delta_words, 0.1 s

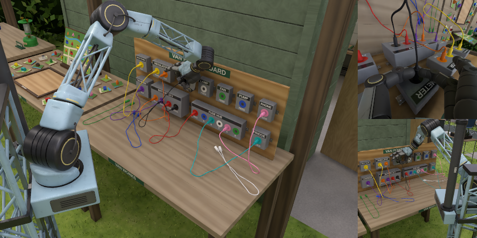R 16 721 1474, -39 72 58, -56 -68 48, 6, tips 0 -18 158, 30 95 176, 0 12 160, -30 94 176. Base. Camera 985, 0 54 84, 100 -1 0

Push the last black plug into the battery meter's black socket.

R right 1 away 2 tipaway 0 open 1t500499500i500500500m500501500r500500500 B500500500
